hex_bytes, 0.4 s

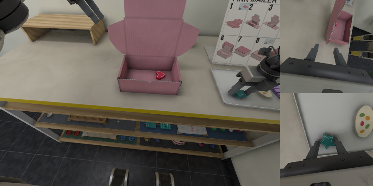R 396 347 294, 1 99 14, 100 0 -7, 49. L -159 146 498, 56 82 -10, -6 -9 -99, 50. Base. Head 5 50. Camera 371, 0 77 64, 100 0 0

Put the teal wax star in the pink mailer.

86477A5CC8008008009378008008008008008008BB800800800800800
